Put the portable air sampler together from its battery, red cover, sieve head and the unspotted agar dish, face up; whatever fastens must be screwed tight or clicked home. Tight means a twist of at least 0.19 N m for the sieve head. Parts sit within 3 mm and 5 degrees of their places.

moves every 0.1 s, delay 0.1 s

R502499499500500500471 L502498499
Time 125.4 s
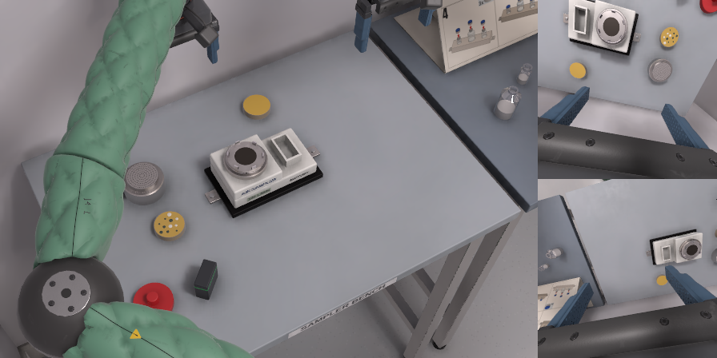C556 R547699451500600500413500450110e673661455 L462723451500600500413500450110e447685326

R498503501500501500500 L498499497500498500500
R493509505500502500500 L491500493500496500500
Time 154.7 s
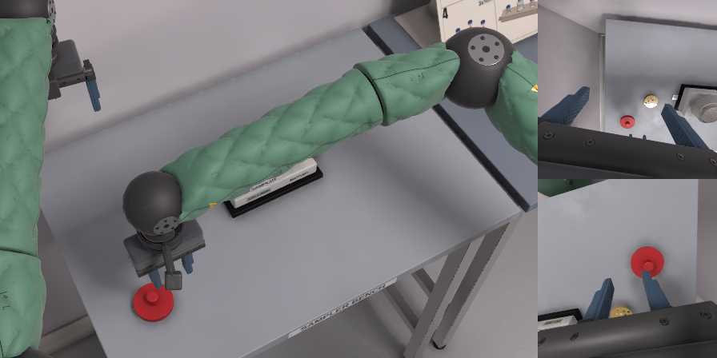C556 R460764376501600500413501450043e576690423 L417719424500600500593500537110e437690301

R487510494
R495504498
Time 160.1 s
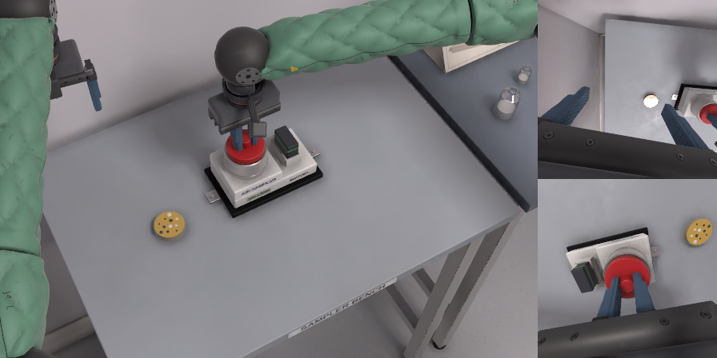C556 R489752436500600500413500450018e615686450 L418719423500600500593500537110e437690301

R502509499
R502503499
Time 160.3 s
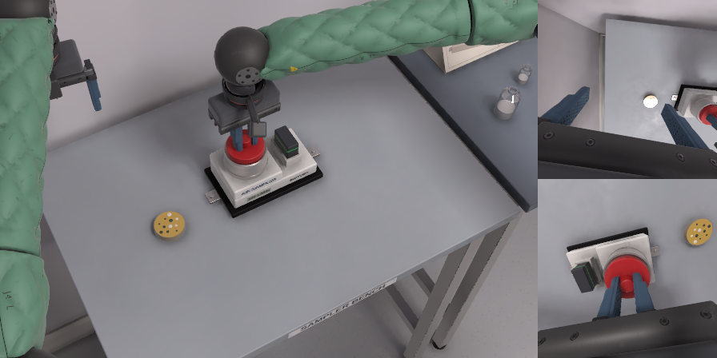C556 R489751436500600500413500450018e615686450 L417719424500600500593500538110e437691301

R502499499
R502496499
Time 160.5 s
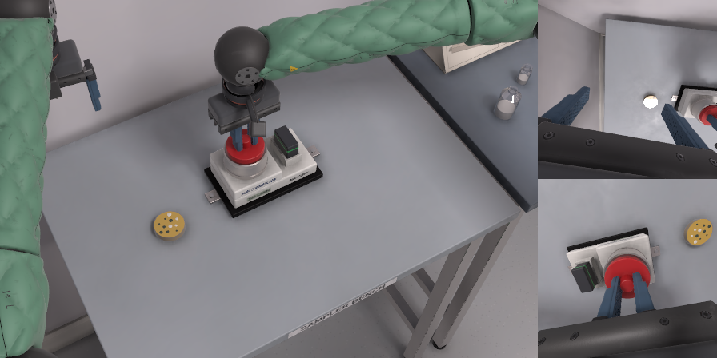C556 R489751436500600500413500450018e615686450 L417720424500600500593500538110e437691301

R502495499
hold
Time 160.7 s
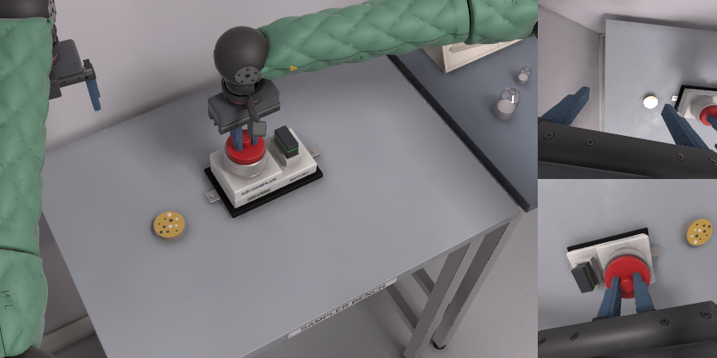C556 R489751436500600500413500450018e616686450 L417720424500600500593500538110e437691301

hold
hold
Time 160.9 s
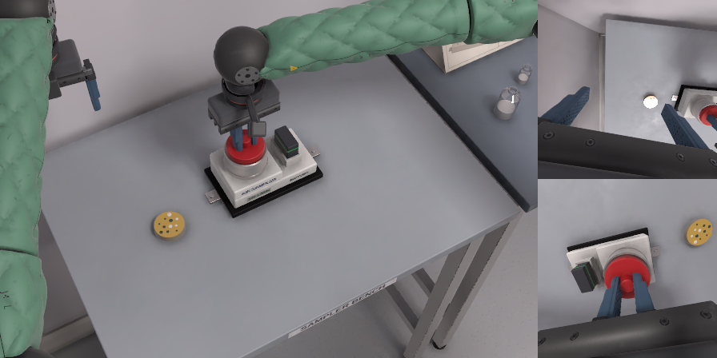C556 R489751436500600500413500450018e616686450 L417719424500600500593500538110e437690300

R502497499
R502499500500500500517
R501500500
